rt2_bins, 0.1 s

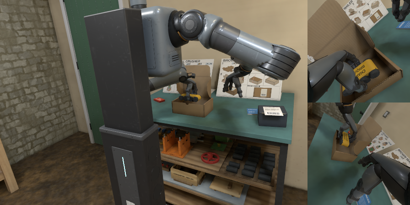R 465 -267 152, 4 3 -100, 61 79 5, 96, tips 16 -13 122, 29 105 124, 6 107 124, -18 107 121. L 472 -20 109, -1 1 -100, -100 7 1, 53, tips 17 -11 124, 27 -80 124, 6 -81 124, -16 -80 121. Base. Camera -665 -506 482, 79 53 -30, 53 -84 -10

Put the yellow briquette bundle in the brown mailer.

0 128 128 128 128 128 128 0 128 128 128 128 128 128 128 128 128 128 128 128 129 128 128 128 128 129 154 128 128 128 128 128 128 128 128 128 128 128 128 128 128 128
